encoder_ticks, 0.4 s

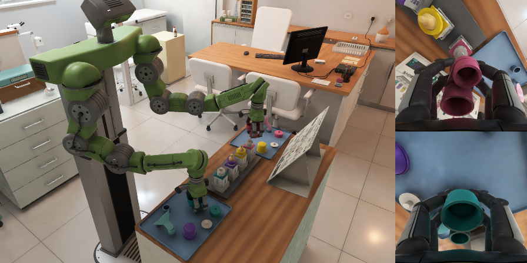R joints -16 -25 76 51 134 128 11, 457 -91 21, 0 -1 -100, -76 65 -1, 22, tips 20 -18 145, 18 20 146, -18 19 146, -18 -19 146. L joints 16 16 63 37 113 156 42, 571 340 165, 0 0 -100, -58 81 0, 23, tips 18 19 146, 18 -19 146, -18 -19 146, -18 19 145. Torso joints 747. Base. Camera 828 -850 952, -36 76 -55, 90 43 -1
1864,1765,2914,2629,3572,3500,2176,22,20,-18,145,18,20,146,-18,19,146,-18,-19,146,2232,2230,2769,2466,3331,3826,2527,23,18,19,146,18,-19,146,-18,-19,146,-18,19,145,747,0,0,2048

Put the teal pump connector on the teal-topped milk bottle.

1846,1758,3033,2570,3513,3590,1962,7,18,14,128,18,-24,119,-18,-25,118,-18,25,118,2233,2230,2769,2467,3331,3826,2526,7,16,-3,136,23,14,129,-13,14,129,-13,-12,129,747,0,0,2048
